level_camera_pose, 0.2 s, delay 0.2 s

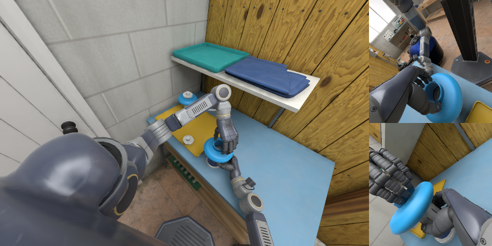R 169 576 323, -78 9 62, 62 -1 79, 53, tips 15 12 124, 21 80 125, 4 80 125, -12 85 122, -27 80 109. L 165 484 321, 0 100 0, -29 0 96, 61, tips 17 -6 124, 20 -82 125, 4 -83 126, -13 -76 122, -28 -79 110. Base. Camera 648, 0 72 69, 100 0 0
R542644331422509562562499579053t500500500i500500500m500500500r500500500l500500500 L541621330500600500471500596061t500500500i500500500m500500500r500500500l500500500 B500500500

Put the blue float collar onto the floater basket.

R542644331422509562562500579038t502538490i500481496m500489498r500494500l501498500 L541621330500600500446500584063t498499500i501497500m500496500r500490500l500491500
